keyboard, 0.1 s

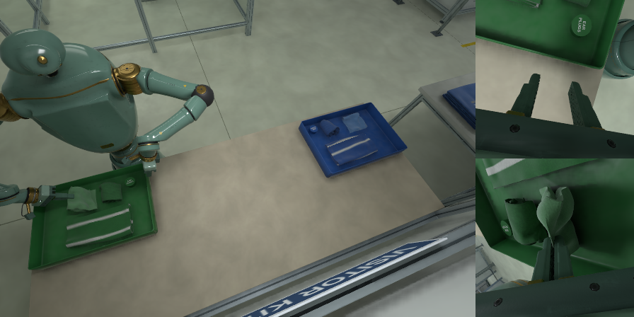R -741 1003 297, 58 79 21, -74 62 -27, 2. L -374 911 401, -29 95 -11, -34 0 94, 40. Base. Camera 1094, 4 89 46, 100 -4 0

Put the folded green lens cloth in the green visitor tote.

R> a6 f5 s2 k1 j1
